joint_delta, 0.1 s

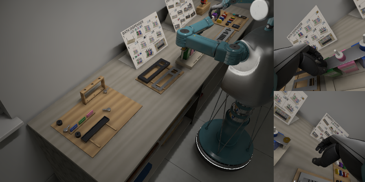R joints 114 37 -105 89 -103 58 -133, 618 -168 243, -1 0 -100, 98 20 -1, 28, tips 15 25 124, 24 68 126, 7 68 125. L joints 94 27 -92 104 53 -104 115, 527 141 161, 0 0 -100, -76 -64 0, 28, tips 16 -24 125, 24 -67 126, 6 -68 126. Torso joints 293. Base. Camera -560 1183 1139, 61 -34 -72, -48 -87 1

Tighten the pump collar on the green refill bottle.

R500499500500500501501500t500500500i500500500m500500500 L504543495542481571407484t500490498i499505499m500505498
